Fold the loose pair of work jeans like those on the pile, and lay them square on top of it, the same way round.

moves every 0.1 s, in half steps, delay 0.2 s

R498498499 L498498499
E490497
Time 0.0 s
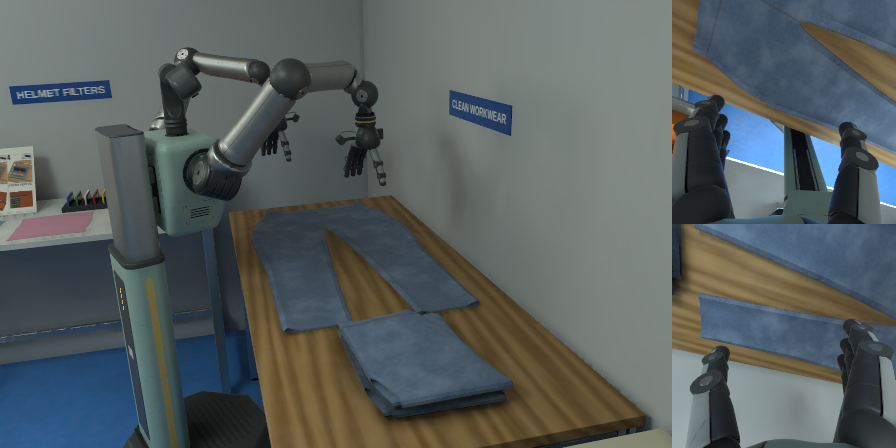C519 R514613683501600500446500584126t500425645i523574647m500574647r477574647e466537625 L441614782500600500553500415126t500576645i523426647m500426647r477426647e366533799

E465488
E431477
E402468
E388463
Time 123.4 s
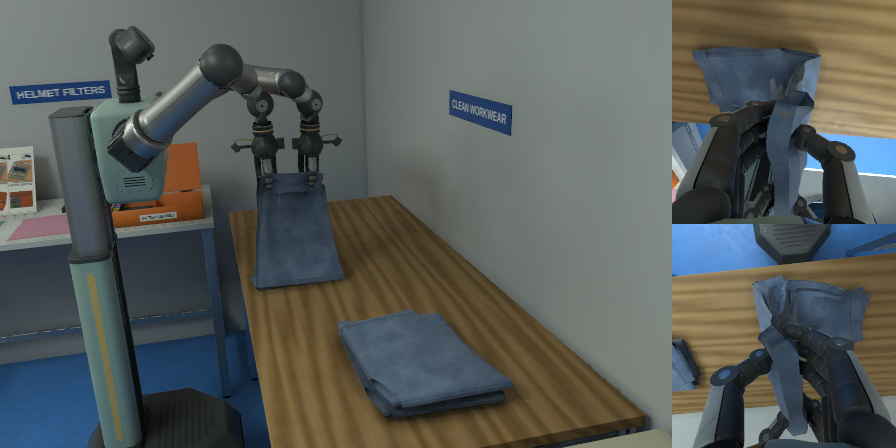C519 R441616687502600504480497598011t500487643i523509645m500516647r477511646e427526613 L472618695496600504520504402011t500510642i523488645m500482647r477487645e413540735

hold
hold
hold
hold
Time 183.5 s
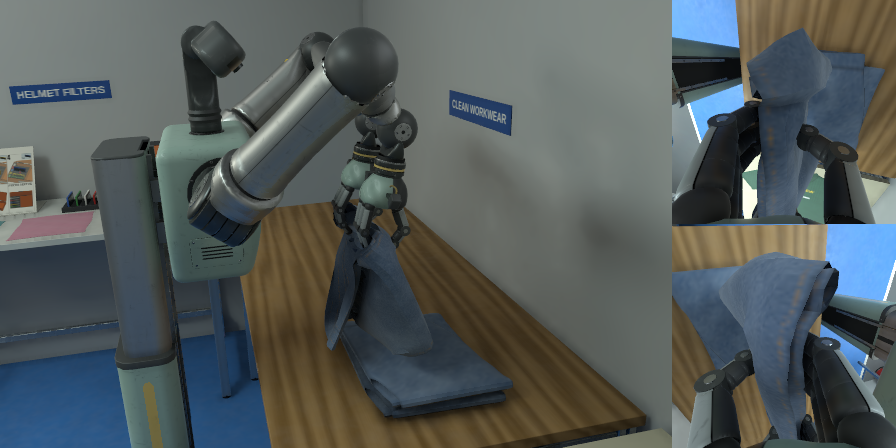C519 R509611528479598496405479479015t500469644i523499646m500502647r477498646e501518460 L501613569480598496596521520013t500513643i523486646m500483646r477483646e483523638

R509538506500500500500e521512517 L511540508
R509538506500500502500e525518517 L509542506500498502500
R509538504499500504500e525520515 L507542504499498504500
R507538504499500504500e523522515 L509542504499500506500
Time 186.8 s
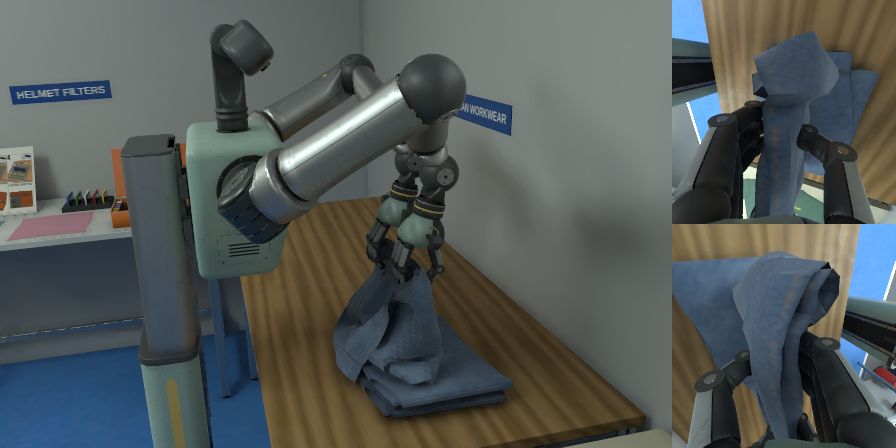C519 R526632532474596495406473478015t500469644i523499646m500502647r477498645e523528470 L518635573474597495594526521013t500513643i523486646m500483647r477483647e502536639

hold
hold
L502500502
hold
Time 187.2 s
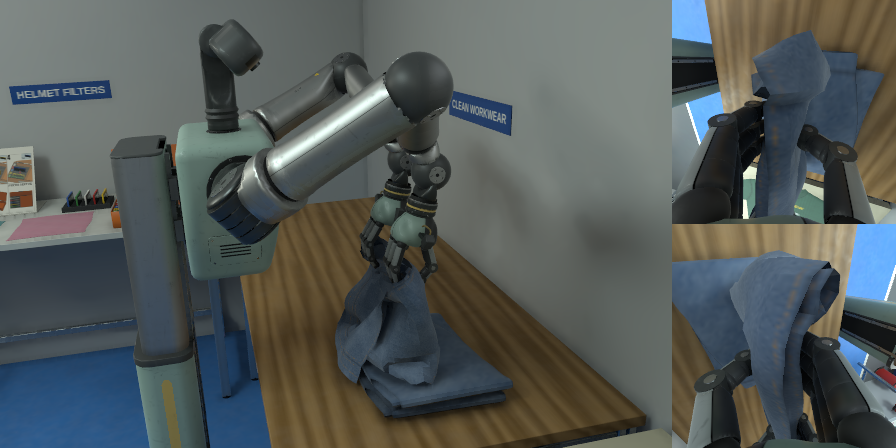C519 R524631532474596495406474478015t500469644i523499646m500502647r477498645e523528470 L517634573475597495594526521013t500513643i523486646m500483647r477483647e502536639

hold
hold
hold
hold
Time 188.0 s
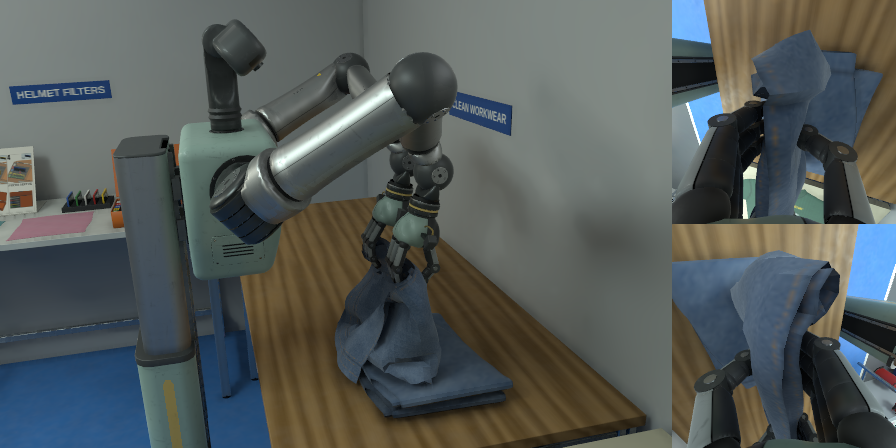C519 R524631532474597495406474478015t500469644i523499646m500502647r477498645e523528470 L517634573475597495594526521013t500513643i523486646m500483647r477483647e502536639

hold
R506506501500500502500 L505506503500500502500
R516514503499500506500 L514514503499500506500
R525524505498500510500 L522524504498500510500
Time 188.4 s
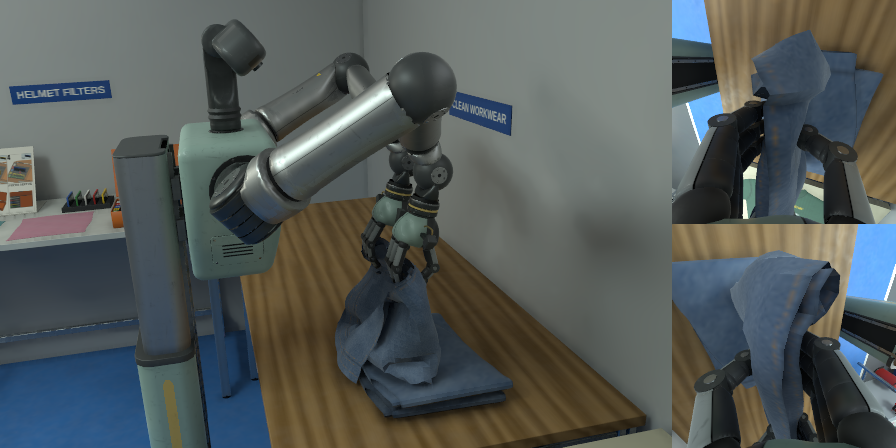C519 R524631532474596495406474478015t500469644i523499646m500502647r477498645e523528470 L517634573475597495594526521013t500513643i523486646m500483647r477483647e502536639

R531532506498500510500 L529530508500500512500
R534536505498502510500e531538529 L531534506500500512500
R532536504498502512500e533548527 L527534506498500512500
R530536504498500512500 L525536505498500512500
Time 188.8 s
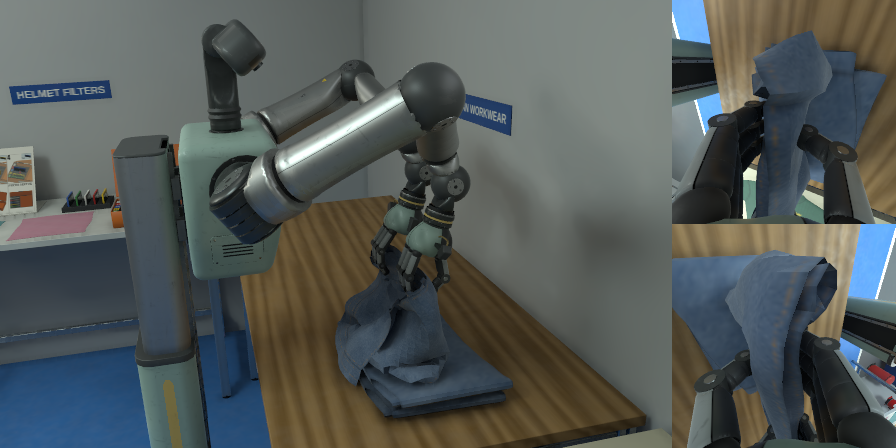C519 R530637533468594493408467479015t500469644i523499646m500502647r477498645e527532475 L522640574467594494592533521013t500513643i523486646m500483647r477483647e505540637

R527536506498500510500 L525536507498500512500
R527536506498500510500 L525536507498500510500
R527538506498500508500e523542535 L525536507498498508500
R527538506498500508500e523548529 L524536505500498508500
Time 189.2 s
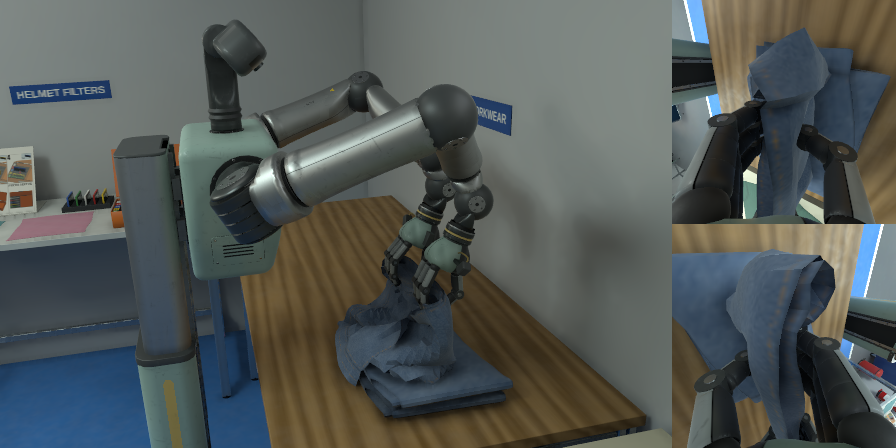C519 R537646534459591492411458480015t500469644i523499646m500502647r477498645e533540481 L528648575459591492589542520013t500513643i523486646m500482647r477483647e509546631

R526538503498502508500 L524536505501500506500
R524538503499502506500 L522538504499500506500
R524538505499500506500 L521538506498500508500
R523540507499500506500 L521538506498500508500
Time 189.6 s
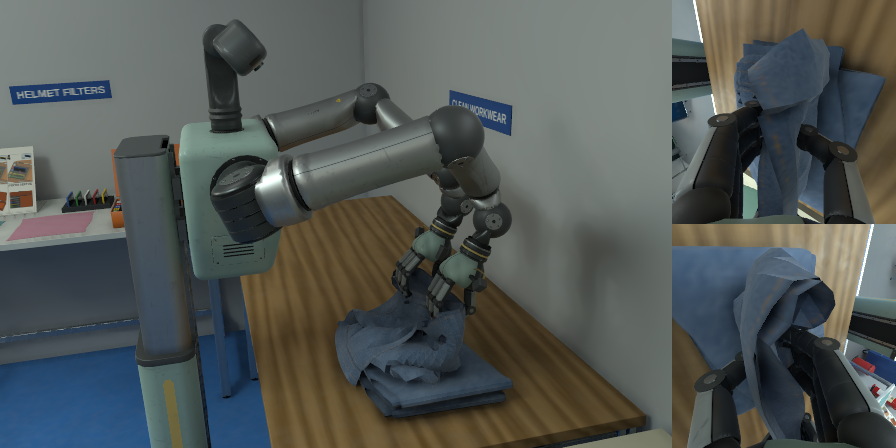C519 R543654536453588491414452480015t500469644i523499646m500502647r477498645e537549488 L534657576454588492586547520013t500513643i523486646m500482647r477483647e513553624

R522540504499500506500 L519538506499500506500
R522540504498500508500 L519540506499500506500
R520538504498500508500 L520538504499500506500
R516534501 L514532503499500506500
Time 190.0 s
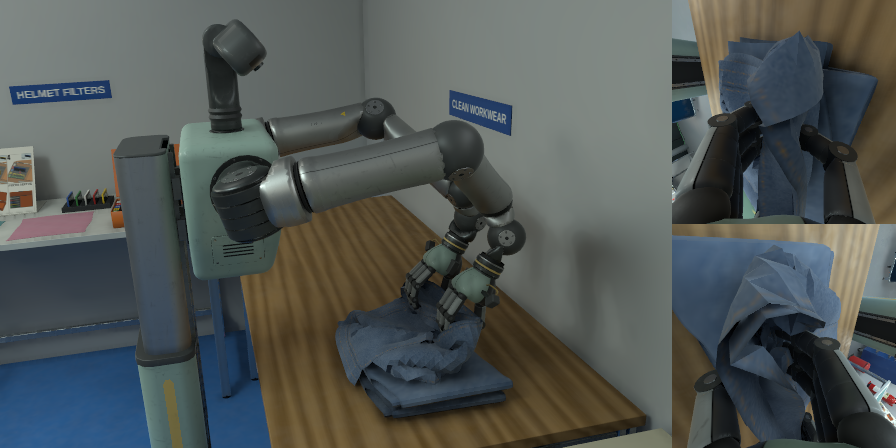C519 R549663537449585490417448480015t500469644i523499646m500502647r477498645e540557497 L539666577448585491583552519013t500513643i523486646m500482647r477483647e515561616

R510528500500500502500 L508524502499500504500
R504520499 L504514501
Ri500488494
L500508502
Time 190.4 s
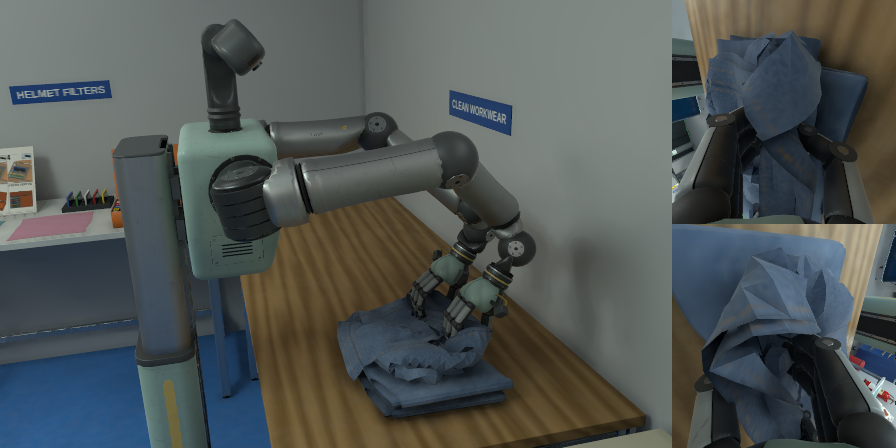C519 R552668538445583490419444481016t500469644i523500646m500503648r477498645e540563506 L542671578445583490581556519012t500512643i523485646m500482647r477483647e516568608

hold
hold
hold
hold
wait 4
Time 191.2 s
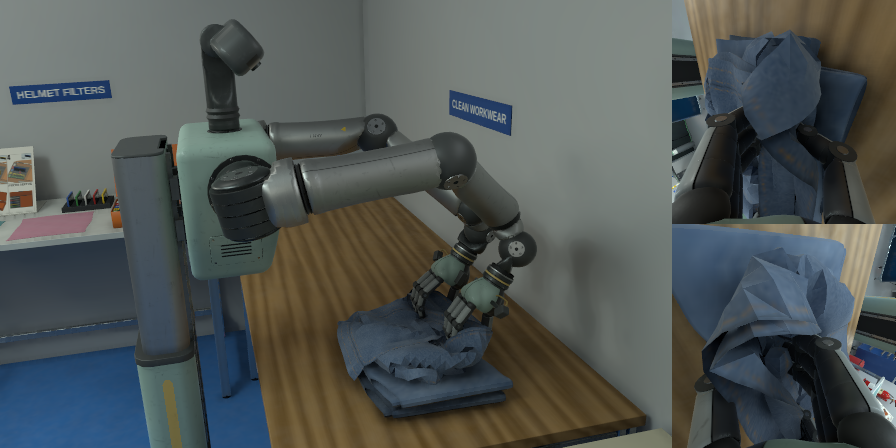C519 R552668538445583490419444481016t500469644i523501646m500503648r477498645e540564507 L542671578445583490581556519012t500512643i523484646m500482647r477483647e516569607

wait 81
R501508496 L500504502
R501504496 L500500502
R501502496 L500498502
R501498496 L500496502
R500496498 L500496502
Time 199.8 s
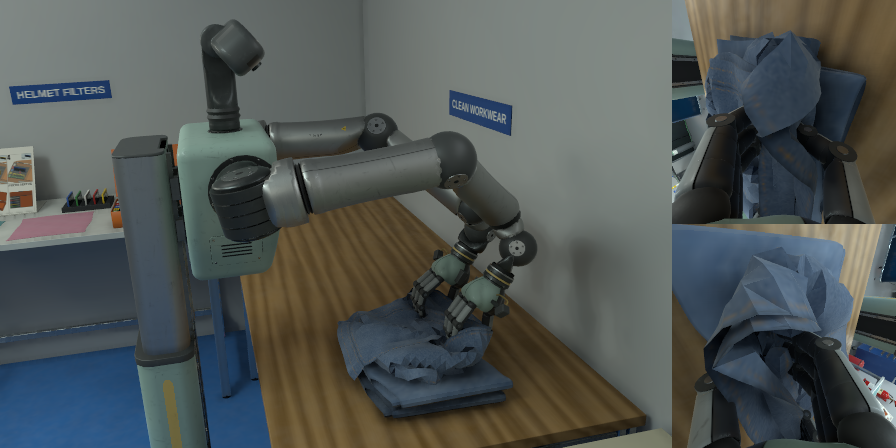C519 R552667538445583490419444481016t500469644i523500646m500503648r477498645e540563507 L542670578445583490581556519012t500512643i523484646m500482647r477483647e516569607

R498494498 L498496502
R498496498 L498496502
hold
hold
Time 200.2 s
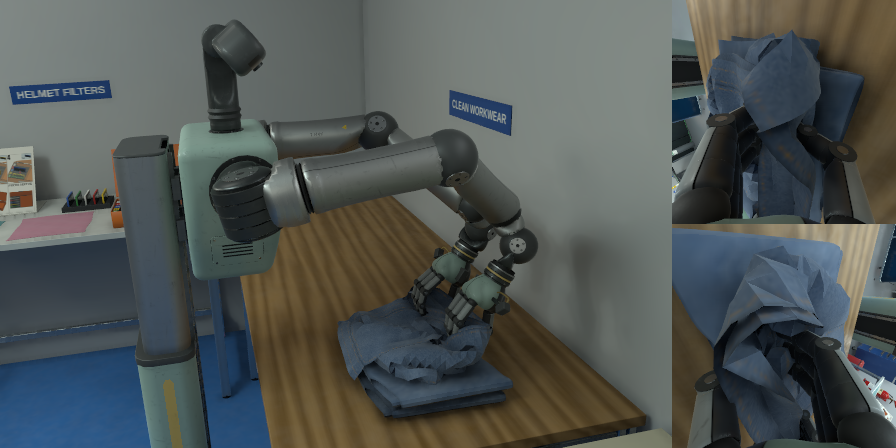C519 R552666538445583490419444481016t500470644i523500646m500503648r477498645e540562506 L543669578445583490581556519012t500512643i523485646m500482647r477483647e516567607

hold
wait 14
R493492496 L492492500
R485482495499500496500 L486480499500500498500
R476468495499500494500 L478466498501500496500
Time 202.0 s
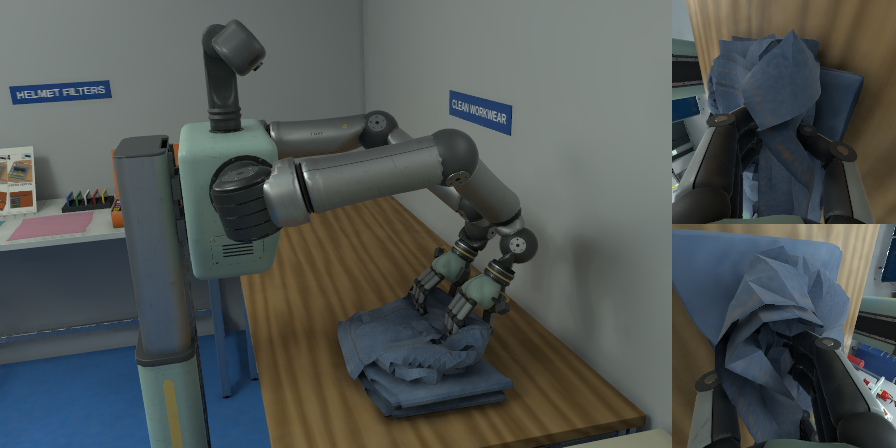C519 R552666538445583490419444481016t500470644i523500646m500503648r477498645e540561506 L543669578445583490581556519012t500512643i523485646m500482647r477483647e516567608

R469456494501502494500 L470456496501500494500
R463452492501502494500 L466450495501500494500
R461452492501500494500 L466450495499500494500
R462454494501500494500 L466452497499500494500
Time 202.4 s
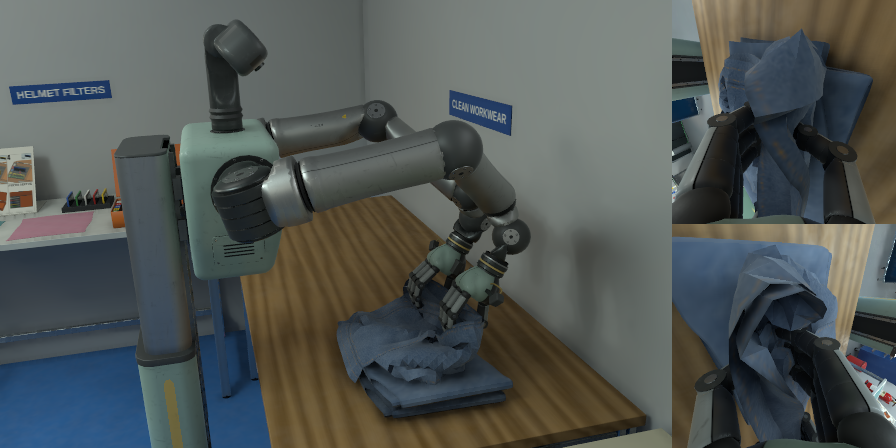C519 R548659536448585490417447481015t500470644i523499646m500502647r477498645e539554495 L539662577448585491583553519012t500512643i523486646m500482647r477484646e515558617

R462454494499500494500 L466452497501500494500
R463454492499500494500 L464452495501500496500
R461452492501500496500 L464452495501500496500
R461452492501500496500 L462452494501500496500
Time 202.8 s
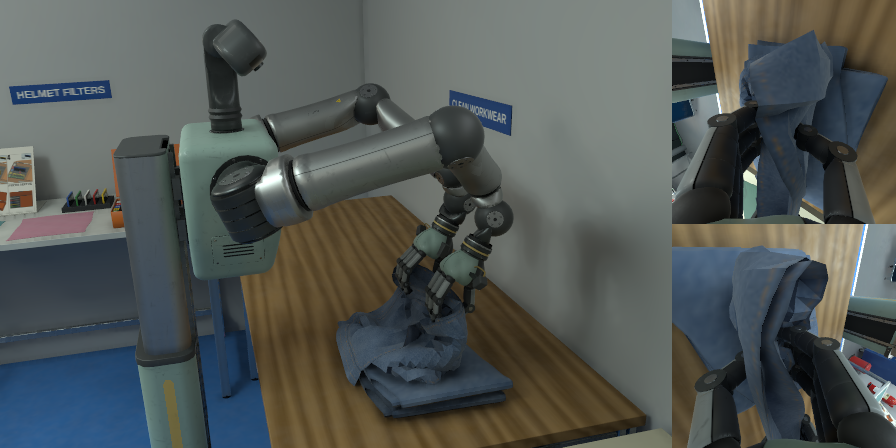C519 R541651535452587491415451481015t500470644i523499646m500502647r477498645e537549488 L533653576452587491585549519012t500512643i523486646m500482647r477484646e512552624

R461452492501502496500 L460450494501500496500
R459450492501502496500e480468469 L458448494501500496500
R457446491499500496500 L459448492501500496500
R455444489499500496500 L457446491501500496500
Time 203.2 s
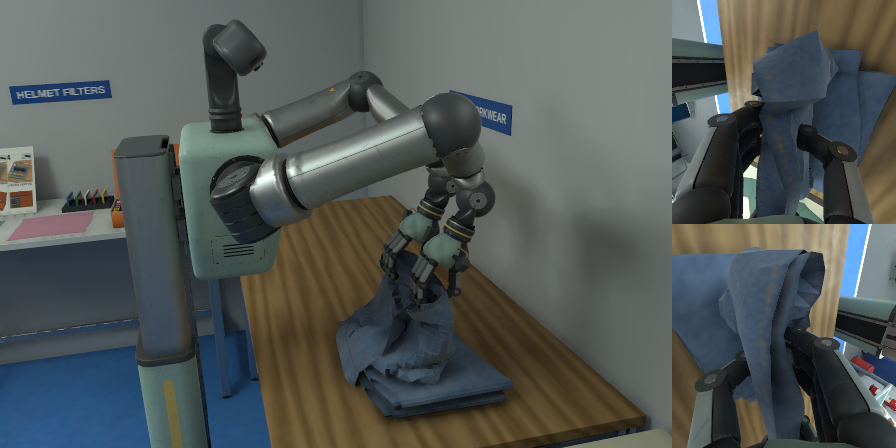C519 R533641533455589492413455480015t500470644i523499646m500502647r477498645e533543478 L525642574455589492587546520012t500512643i523486646m500482647r477484646e509545631

R455446489501500496500 L455446491501498496500e480468518
R456446487501500496500 L453448488501498496500e478468516
R458450487501500496500e469466473 L454450486501500496500
R458454487499500496500e466460479 L456454487501500496500
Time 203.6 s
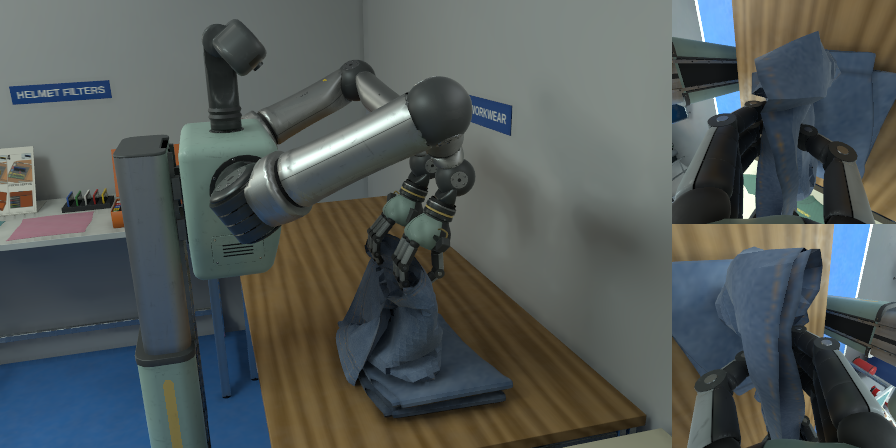C519 R524629531459591492411458480015t500470644i523499646m500502647r477497645e528536470 L517631572459591492588542520012t500512643i523486646m500482647r477484646e504539636

R458456487499500496500e468466479 L457458489501500496500
R460462488501500496500e474480476 L459464490501500496500
R462468488501500496500e477486475 L462470488
R464474486 L464474486500500498500
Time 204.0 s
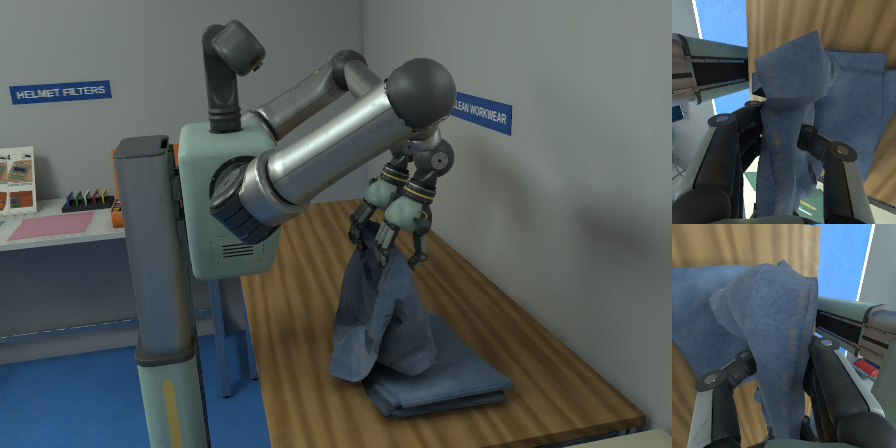C519 R514619528463592493410462480015t500469644i523499646m500502647r477497645e519528462 L506621568463593493590538521012t500512643i523486646m500483647r477484646e499532640

R466476487498502498500 L464476486
R466476485 L466478485498500498500
R466478485500500498500 L466482485
R469482483500500498500 L466484485500500498500
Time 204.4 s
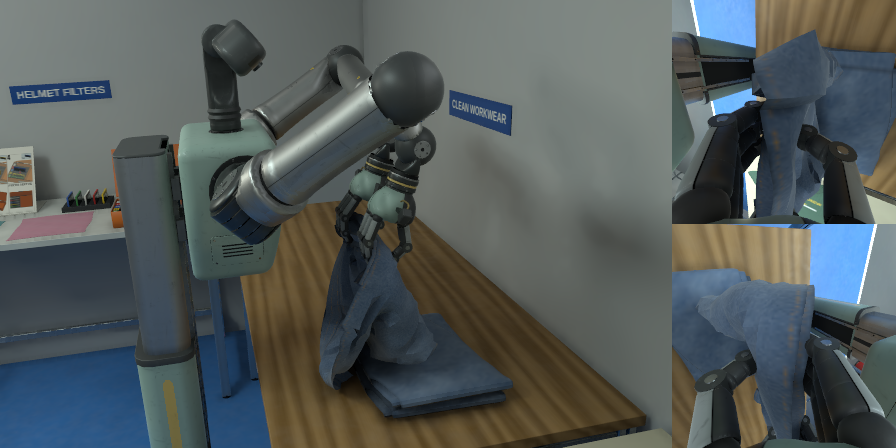C519 R508614525465593493409464480015t500469644i523498646m500502647r477497645e516526458 L500616566464593493591536521012t500512643i523486646m500483647r477484646e498531640

R469486483500500498500t500521493 L469486483
R474488487 L474490487500500498500
R484492491 L482494490
R491496496498500500500
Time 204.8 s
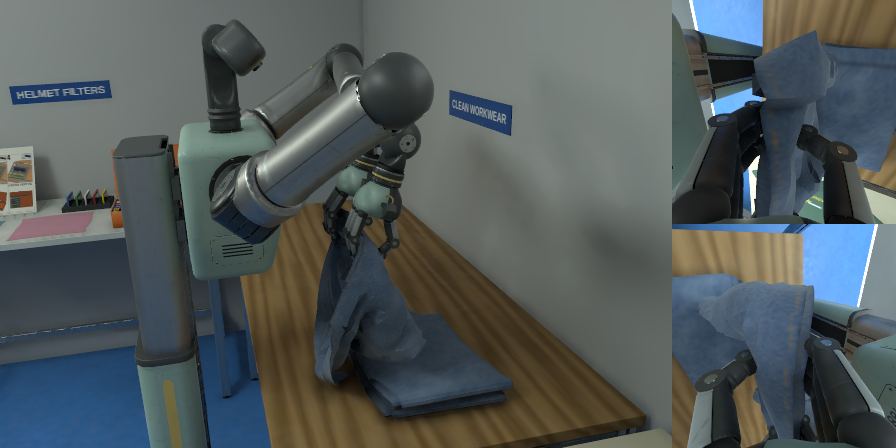C519 R501611521466594494408466479015t500469644i523498646m500502647r477497645e512526451 L494613562466594493591534521012t500512643i523486646m500483647r477484646e498530639

R496496501 L496498501
hold
hold
hold
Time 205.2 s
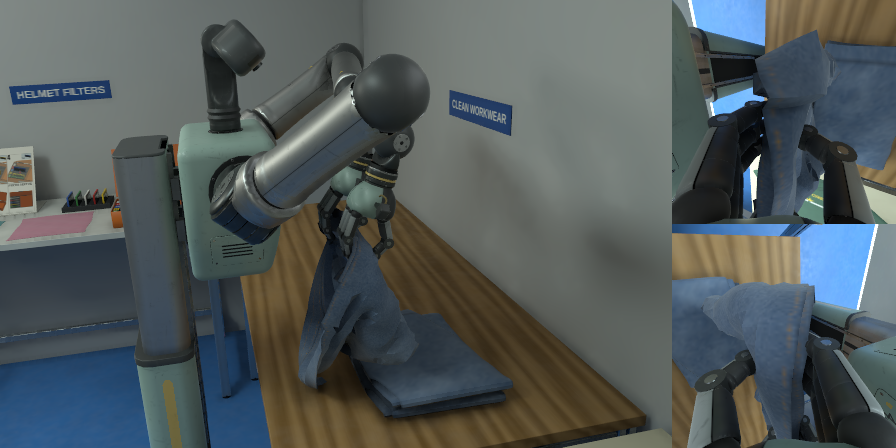C519 R499610520467594493408466479015t500469644i523498646m500502647r477497645e511527450 L492612560467594493592534521012t500513643i523486646m500483647r477484646e498530639

hold
hold
hold
hold
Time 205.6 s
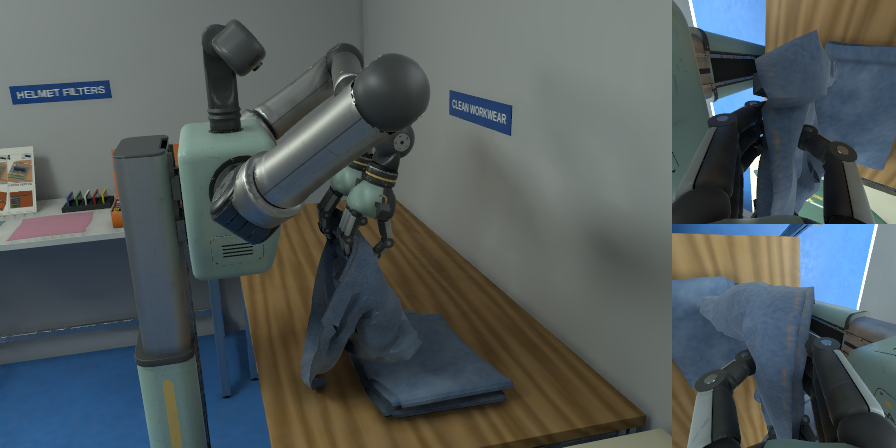C519 R499610520467594493408466479015t500469644i523498646m500502647r477497645e510527450 L492612560467594493592534521012t500513643i523486646m500483647r477484646e498530639

hold
hold
hold
hold
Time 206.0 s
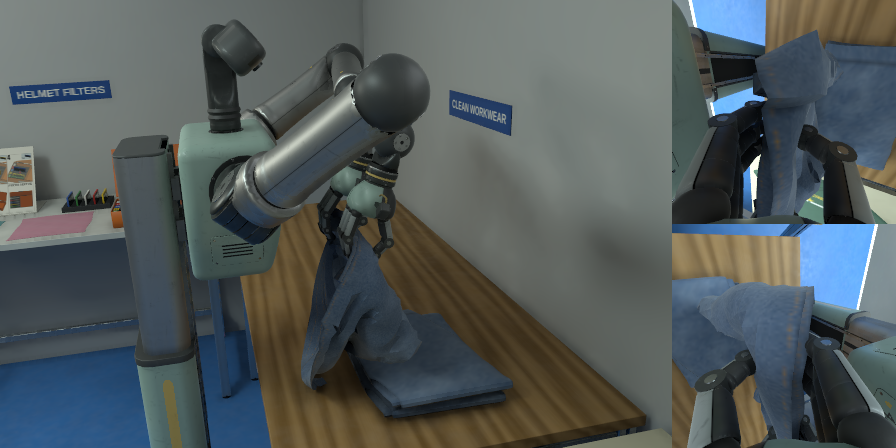C519 R499610520467594493408466479015t500469644i523498646m500502647r477497645e510527450 L492612560467594493592534521012t500513643i523486646m500483647r477484646e498530639

hold
hold
hold
hold
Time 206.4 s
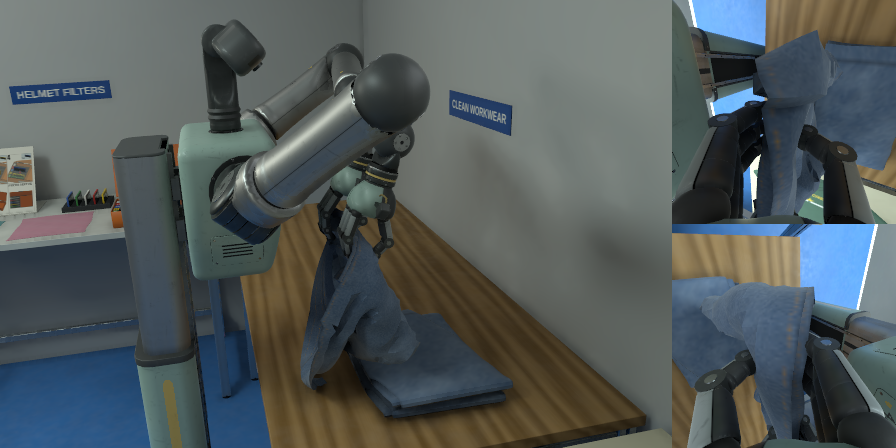C519 R499610520467594493408466479015t500469644i523498646m500502647r477497645e510527450 L492612560467594493592534521012t500513643i523486646m500483647r477484646e498530639

hold
hold
hold
hold
hold
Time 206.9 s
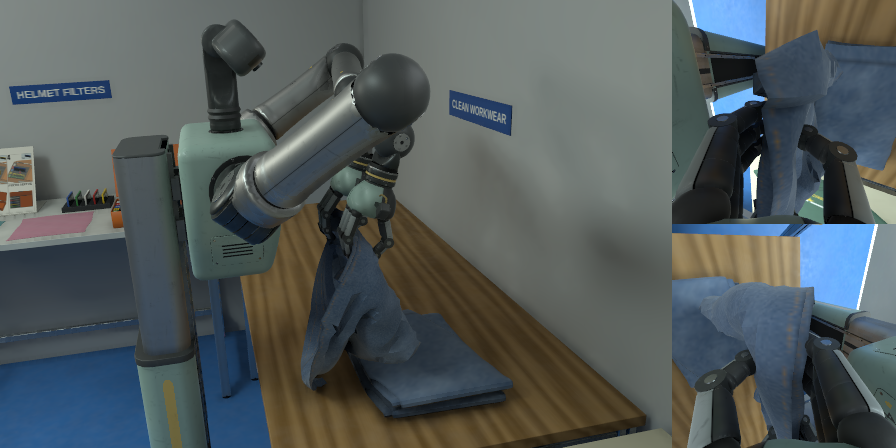C519 R499610520467594493408466479015t500469644i523498646m500502647r477497645e510527450 L492612560467594493592534521012t500513643i523486646m500483647r477484646e498530639

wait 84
B499500500
B489500500
B474501500
B459502500
